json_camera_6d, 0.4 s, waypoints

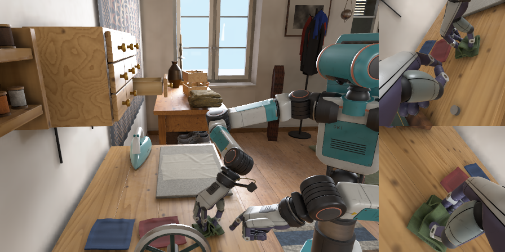R 65 313 815, -1 95 30, -90 12 -41, 22, tips 18 35 121, 22 71 124, 4 73 125, -13 65 120, -27 75 108. L 160 294 645, -15 93 32, 85 29 -44, 0, tips 33 -78 94, 29 -110 116, 5 -29 74, -8 -26 69, -19 -28 64. Camera 570, 0 -95 -31
{"right": {"position": [0.065, 0.313, 0.815], "rotation": [0.427, 0.275, -0.861, -0.904, 0.117, -0.411], "gripper": 0.022, "thumb": [0.018, 0.035, 0.121], "index": [0.022, 0.071, 0.124], "middle": [0.004, 0.073, 0.125], "ring": [-0.013, 0.065, 0.120], "little": [-0.027, 0.075, 0.108]}, "left": {"position": [0.160, 0.294, 0.645], "rotation": [0.502, -0.204, 0.840, 0.851, 0.291, -0.438], "gripper": 0.000, "thumb": [0.033, -0.078, 0.094], "index": [0.029, -0.110, 0.116], "middle": [0.005, -0.029, 0.074], "ring": [-0.008, -0.026, 0.069], "little": [-0.019, -0.028, 0.064]}}

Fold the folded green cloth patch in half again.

{"right": {"position": [0.067, 0.318, 0.818], "rotation": [0.426, 0.277, -0.861, -0.905, 0.130, -0.405], "gripper": 0.013, "thumb": [0.018, 0.033, 0.122], "index": [0.021, 0.061, 0.122], "middle": [0.004, 0.061, 0.123], "ring": [-0.013, 0.064, 0.120], "little": [-0.027, 0.077, 0.107]}, "left": {"position": [0.160, 0.295, 0.645], "rotation": [0.502, -0.204, 0.840, 0.851, 0.290, -0.438], "gripper": 0.000, "thumb": [0.033, -0.078, 0.095], "index": [0.029, -0.110, 0.116], "middle": [0.005, -0.029, 0.074], "ring": [-0.009, -0.026, 0.069], "little": [-0.019, -0.029, 0.065]}}
